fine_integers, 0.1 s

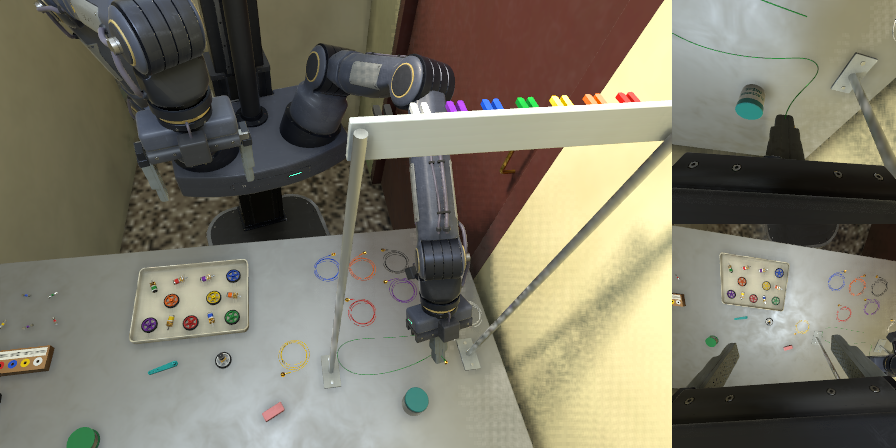R 469 -148 441, 0 0 -100, 0 100 0, 110. L 734 178 105, 46 -1 -89, 4 100 0, 0. Base. Camera 890 -130 893, -53 24 -82, 35 94 5
46918,-14771,44089,-1,-31408,9,11000,73428,17833,10512,563,26594,-69,0,0,0,0

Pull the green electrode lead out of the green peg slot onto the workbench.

46944,-14790,44070,-1,-31404,8,11000,74020,17667,5915,331,27289,-33,0,-7,0,0
